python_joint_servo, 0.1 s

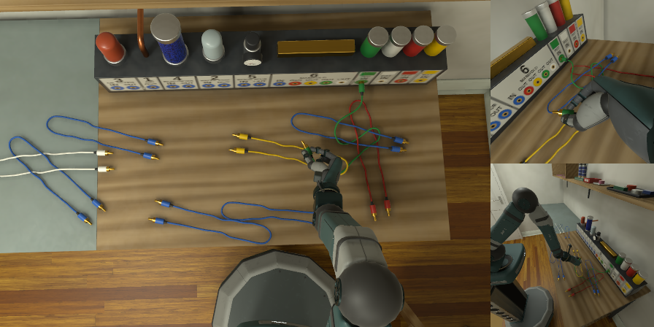R joints -6 38 130 -35 86, 584 94 88, 49 66 -57, 57 -74 -37, 4, tips 16 33 124, 16 59 125, 7 45 62. Torso joints 710. Base. Camera 366 235 1276, 13 2 -99, 19 -98 1
arm.servo_j([-0.112, 0.665, 2.260, -0.607, 1.500])
arm.gripper.move(0.004)
arm.move_thumb(0.016, 0.033, 0.124)
arm.move_index(0.016, 0.059, 0.125)
arm.move_middle(0.007, 0.045, 0.062)
torso.move(0.710)
base.move(0.000, 0.000, 0.000)

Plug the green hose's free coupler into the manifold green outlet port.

arm.servo_j([-0.077, 0.698, 2.050, -0.317, 1.727])
arm.gripper.move(0.000)
arm.move_thumb(0.017, 0.051, 0.117)
arm.move_index(0.019, 0.042, 0.118)
